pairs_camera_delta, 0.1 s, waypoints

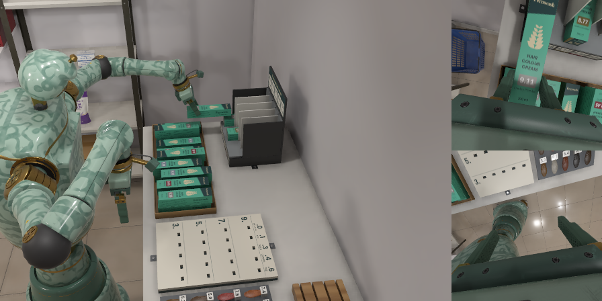R -261 134 1213, -1 80 59, 13 59 -80, 110. L -121 -172 1954, 41 70 59, 13 59 -79, 44. Base. Camera 1140, 1 -80 -60

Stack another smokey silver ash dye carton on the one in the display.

R: position x=+0 y=+1 z=+0 rotation rx=+0.1 ry=+0.0 rz=-0.1 | L: position x=+14 y=+0 z=+3 rotation rx=-0.1 ry=+0.3 rz=+0.3 grip=-10 | base forward=+0 left=+0 turn_left=+0.0
